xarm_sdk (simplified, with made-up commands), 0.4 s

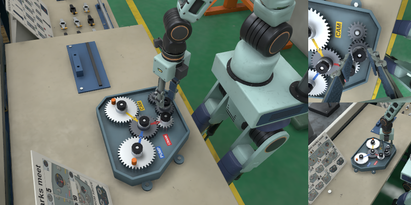R 298 -32 101, 0 -1 -100, -91 -42 0, 40. Base. Camera 605 551 828, -27 -60 -75, -94 34 7
arm.set_servo_cartesian([298.5, -31.7, 101.4, 179.7, -0.3, -65.3])
arm.set_gripper_position(247)
base.move(0.0, 0.0, 0.0)

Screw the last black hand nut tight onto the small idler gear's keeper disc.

arm.set_servo_cartesian([298.5, -31.6, 101.4, 179.9, -0.3, -65.3])
arm.set_gripper_position(112)
